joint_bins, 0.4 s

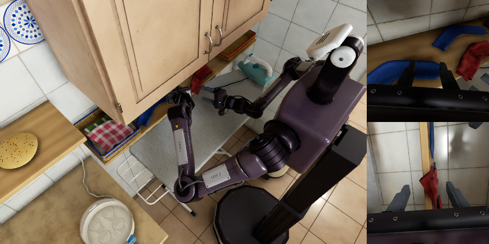R joints 45 36 -104 103 67 -35 -51, 550 -54 1129, 97 21 -10, 10 2 99, 70. L joints 35 43 -36 110 -40 -35 -109, 618 94 1229, 75 -43 -50, -50 -87 0, 44. Torso joints 944. Base. Camera -4 674 2140, 41 -42 -81, -73 -68 -2

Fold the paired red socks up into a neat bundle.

130 129 130 125 120 129 135 163 128 128 128 128 128 128 128 103 128 128 128 128
